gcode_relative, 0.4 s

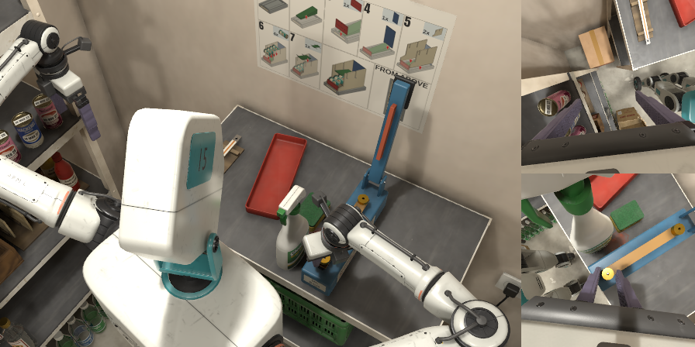R 385 -56 106, 13 21 -97, 86 -51 0, 36. L 206 589 272, 0 0 -100, 0 -100 0, 128. Camera -146 -395 1253, 43 43 -79, 67 -74 -4

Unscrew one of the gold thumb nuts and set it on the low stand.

T1 G91 G1 X-0.8 Y0.4 Z0.1 A0.2 B0.1 C-23.3 S19.4
T2 G91 G1 X0.1 Y-0.1 Z0.0
